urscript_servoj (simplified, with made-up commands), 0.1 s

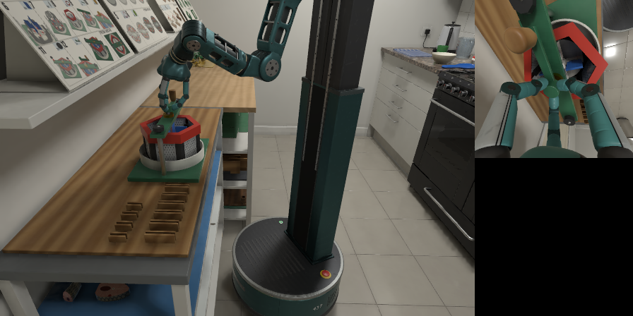R joints -8 11 110 -46 -97 -111, 488 -37 209, 22 -8 -97, -28 95 -14, 20, tips 0 -20 152, 12 7 151, -19 11 151. Torso joints 834. Base. Camera 670 926 527, -35 -81 -47, -92 40 0
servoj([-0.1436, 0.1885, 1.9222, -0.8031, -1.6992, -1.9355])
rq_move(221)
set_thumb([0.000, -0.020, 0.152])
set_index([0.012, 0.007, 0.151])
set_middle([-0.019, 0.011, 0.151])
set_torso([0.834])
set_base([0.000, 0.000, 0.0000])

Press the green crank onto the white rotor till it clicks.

servoj([-0.1448, 0.1918, 1.9287, -0.8059, -1.7049, -1.9416])
rq_move(246)
set_thumb([0.000, 0.005, 0.138])
set_index([-0.016, -0.009, 0.129])
set_middle([0.011, -0.006, 0.131])
set_base([0.000, 0.000, 0.0003])
